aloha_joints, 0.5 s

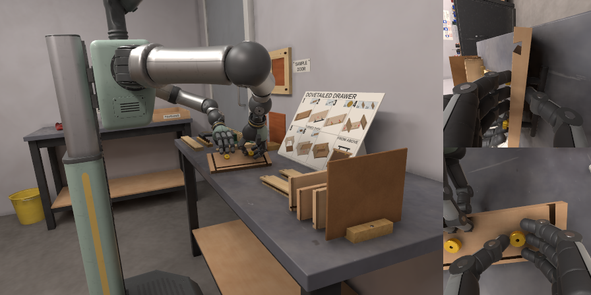R joints 84 60 -97 119 -49 4 162, 474 -124 861, 10 55 -83, 97 -24 -4, 21, tips 0 -19 145, 23 13 145, 0 19 147, -23 12 145. L joints 67 43 -93 113 -31 14 52, 396 -64 856, -18 -85 -50, 10 49 -87, 12, tips 0 16 145, 23 -14 146, 0 -14 146, -23 -13 146. Torso joints 678. Base. Camera -29 -1110 1141, 35 91 -22, 92 -38 -7
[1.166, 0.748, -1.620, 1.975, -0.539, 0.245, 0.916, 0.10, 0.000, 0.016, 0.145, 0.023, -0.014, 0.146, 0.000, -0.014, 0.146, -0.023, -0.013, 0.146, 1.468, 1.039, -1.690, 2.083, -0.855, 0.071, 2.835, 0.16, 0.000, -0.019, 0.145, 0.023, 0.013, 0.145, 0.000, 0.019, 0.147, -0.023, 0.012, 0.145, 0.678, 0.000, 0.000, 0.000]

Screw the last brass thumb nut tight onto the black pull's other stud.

[1.166, 0.749, -1.620, 1.975, -0.538, 0.246, 0.916, 0.00, 0.000, -0.003, 0.137, 0.023, -0.005, 0.143, 0.000, -0.002, 0.141, -0.023, -0.002, 0.141, 1.471, 1.037, -1.696, 2.084, -0.854, 0.065, 2.730, 0.22, 0.000, -0.023, 0.145, 0.023, 0.020, 0.146, 0.000, 0.022, 0.147, -0.023, 0.021, 0.146, 0.678, 0.000, 0.000, 0.000]
